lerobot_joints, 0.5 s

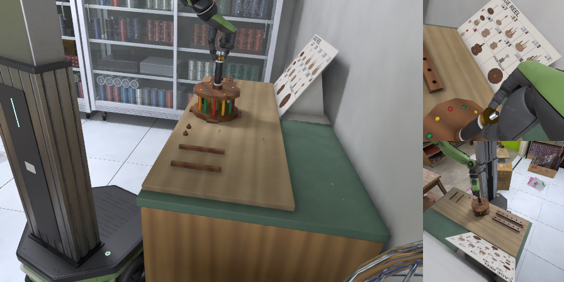R joints -40 53 120 -57 78, 307 -401 964, 2 -3 -100, 82 -57 3, 14, tips 13 25 125, 17 64 126, 7 44 70, -10 41 62. Torso joints 902. Base. Camera -583 -832 1169, 79 39 -48, 47 -88 7
{"j1.pos": -39.5, "j2.pos": 53.0, "j3.pos": 119.9, "j4.pos": -57.0, "j5.pos": 77.6, "grip.pos": 14, "thumb_x.pos": 12.8, "thumb_y.pos": 25.1, "thumb_z.pos": 125.1, "index_x.pos": 17.0, "index_y.pos": 63.8, "index_z.pos": 125.9, "middle_x.pos": 6.7, "middle_y.pos": 44.1, "middle_z.pos": 70.0, "ring_x.pos": -9.9, "ring_y.pos": 41.3, "ring_z.pos": 62.0, "t1.pos": 901.9, "forward.pos": 0.0, "left.pos": 0.0, "turn_left.pos": 0.0}

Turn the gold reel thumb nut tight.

{"j1.pos": -39.6, "j2.pos": 52.9, "j3.pos": 120.0, "j4.pos": -57.0, "j5.pos": 77.6, "grip.pos": 20, "thumb_x.pos": 7.5, "thumb_y.pos": 22.3, "thumb_z.pos": 124.4, "index_x.pos": 22.1, "index_y.pos": 68.4, "index_z.pos": 125.5, "middle_x.pos": 6.7, "middle_y.pos": 44.1, "middle_z.pos": 69.2, "ring_x.pos": -9.9, "ring_y.pos": 41.3, "ring_z.pos": 62.1, "t1.pos": 901.9, "forward.pos": 0.0, "left.pos": 0.0, "turn_left.pos": 0.0}
